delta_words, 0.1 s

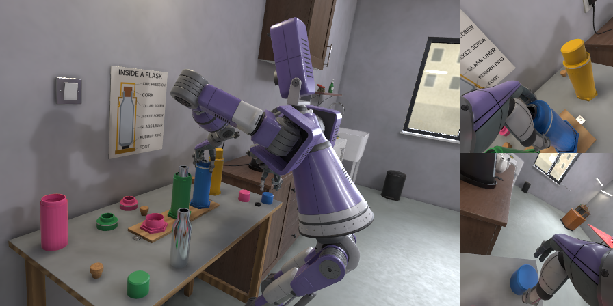R 257 496 1360, 0 100 0, 87 0 49, 70, tips 15 4 125, 24 89 126, 6 89 126, -10 40 66. L -63 384 1218, 1 100 -1, 74 -1 -67, 65, tips 15 -6 125, 24 -86 125, 6 -87 125, -10 -41 57. Base. Camera 571, 3 24 97, 99 -13 0

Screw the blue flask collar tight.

R right 0t500500500i500500500m500500500r500500500 L down 1 cw 25 close 15t501473497i499513499m500514498r499499499
